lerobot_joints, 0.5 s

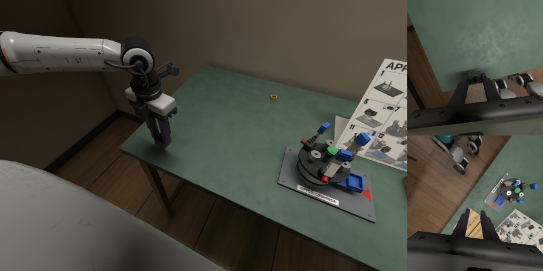R joints 121 63 -92 103 -69 111 -75, 400 -329 307, 0 0 -100, 88 48 0, 32. L joints 101 67 -108 115 -90 81 40, 405 315 85, 1 0 -100, -13 -99 0, 39. Torso joints 395. Base. Camera 140 35 511, 59 29 -76, 44 -90 0
{"right_j1.pos": 121.2, "right_j2.pos": 63.0, "right_j3.pos": -92.4, "right_j4.pos": 103.1, "right_j5.pos": -69.5, "right_j6.pos": 110.9, "right_j7.pos": -74.8, "right_grip.pos": 25, "left_j1.pos": 100.8, "left_j2.pos": 67.0, "left_j3.pos": -107.7, "left_j4.pos": 115.0, "left_j5.pos": -89.8, "left_j6.pos": 80.9, "left_j7.pos": 40.1, "left_grip.pos": 30, "t1.pos": 395.2, "forward.pos": 0.0, "left.pos": 0.0, "turn_left.pos": 0.0}

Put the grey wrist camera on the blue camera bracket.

{"right_j1.pos": 121.3, "right_j2.pos": 63.0, "right_j3.pos": -92.4, "right_j4.pos": 103.1, "right_j5.pos": -69.5, "right_j6.pos": 110.9, "right_j7.pos": -74.8, "right_grip.pos": 25, "left_j1.pos": 101.4, "left_j2.pos": 69.6, "left_j3.pos": -106.9, "left_j4.pos": 115.2, "left_j5.pos": -89.1, "left_j6.pos": 82.7, "left_j7.pos": 27.2, "left_grip.pos": 23, "t1.pos": 395.2, "forward.pos": 0.0, "left.pos": 0.0, "turn_left.pos": 0.0}
